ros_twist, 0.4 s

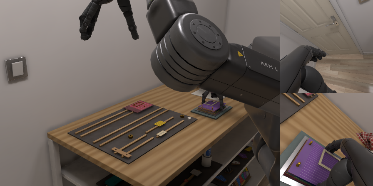R 69 -705 36, 4 -2 -100, 81 -59 4, 92, tips 14 -6 124, 24 101 125, 7 101 126, -10 42 58, -22 40 53. L 465 82 531, 0 0 -100, -100 0 0, 96, tips 15 12 123, 21 -106 124, 4 -106 125, -13 -107 122, -28 -104 102. Base. Camera 331 787 646, 8 -93 -35, -100 -9 0

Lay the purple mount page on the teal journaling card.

right_twist: {linear: {x: 0.000, y: 0.000, z: 0.000}, angular: {x: 0.00, y: 0.00, z: 0.00}}
right_gripper: {position: 0.096}
right_thumb: {thumb_x: 0.000, thumb_y: -0.020, thumb_z: -0.003}
right_index: {index_x: 0.001, index_y: 0.017, index_z: -0.003}
right_middle: {middle_x: 0.000, middle_y: 0.012, middle_z: 0.001}
right_ring: {ring_x: 0.000, ring_y: 0.000, ring_z: 0.000}
right_little: {little_x: 0.000, little_y: 0.000, little_z: 0.000}
left_twist: {linear: {x: 0.000, y: 0.000, z: 0.000}, angular: {x: 0.00, y: 0.00, z: 0.00}}
left_gripper: {position: 0.096}
left_thumb: {thumb_x: 0.000, thumb_y: 0.000, thumb_z: 0.000}
left_index: {index_x: 0.000, index_y: 0.000, index_z: 0.000}
left_middle: {middle_x: 0.000, middle_y: 0.000, middle_z: 0.000}
left_ring: {ring_x: 0.000, ring_y: 0.000, ring_z: 0.000}
left_little: {little_x: 0.000, little_y: 0.000, little_z: 0.000}
cmd_vel: {linear: {x: 0.000, y: 0.000}, angular: {z: 0.000}}
